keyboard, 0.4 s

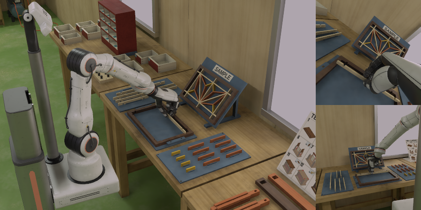R 26 1196 1913, 8 99 7, 89 -10 45, 0, tips 22 56 176, 34 77 178, 9 77 178, -14 61 79, -31 59 72. Base. Camera 1233, -1 51 86, 100 2 0

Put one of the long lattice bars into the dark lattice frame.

> d3 f2 w2
